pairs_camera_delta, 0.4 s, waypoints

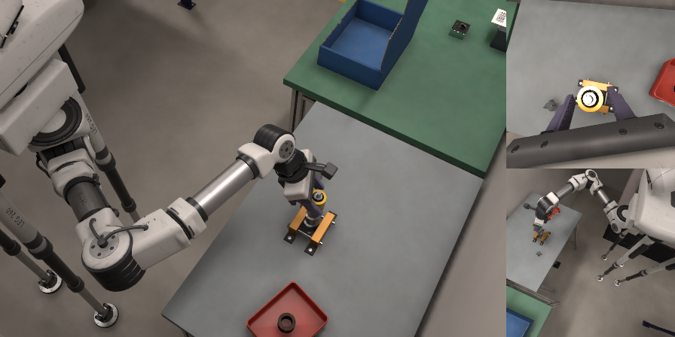R 146 69 1078, 47 52 71, -16 84 -52, 56. Base. Camera 1932, 0 -53 -85

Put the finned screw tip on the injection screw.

position x=+0 y=-28 z=-36 rotation rx=-0.1 ry=-0.1 rz=+0.0 | base forward=+0 left=+0 turn_left=+0.0
